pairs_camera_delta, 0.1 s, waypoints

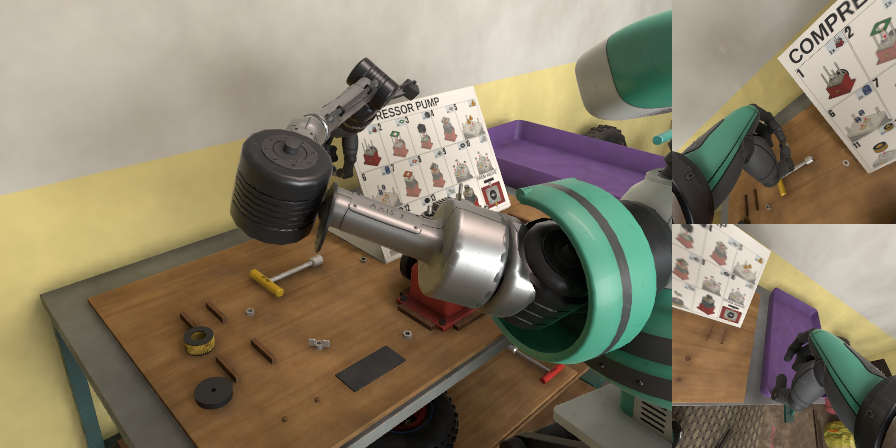R 598 -218 1073, -2 89 46, -33 -44 84, 12, tips 17 28 107, 18 66 108, 6 43 74, -10 41 66, -21 38 59. L -2 -87 1007, -3 88 48, 61 40 -69, 3, tips 18 -34 106, 18 -58 108, 7 -45 63, -10 -42 56, -22 -42 51. Base. Camera 578, 1 -89 -46

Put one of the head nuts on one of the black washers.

R: position x=+0 y=+1 z=+0 grip=+1 thumb thumb_x=-1 thumb_y=-1 thumb_z=+0 index index_x=+0 index_y=+0 index_z=+0 middle middle_x=+0 middle_y=+0 middle_z=+0 ring ring_x=+0 ring_y=+0 ring_z=-1 little little_x=+0 little_y=+0 little_z=+0 | L: position x=+90 y=+1 z=-44 rotation rx=-0.6 ry=-3.2 rz=-1.9 grip=-2 thumb thumb_x=+0 thumb_y=-5 thumb_z=-2 index index_x=+1 index_y=+6 index_z=-3 middle middle_x=+0 middle_y=+1 middle_z=+1 ring ring_x=+1 ring_y=+1 ring_z=+1 little little_x=+1 little_y=+1 little_z=+0 | base forward=+0 left=-1 turn_left=+0.0
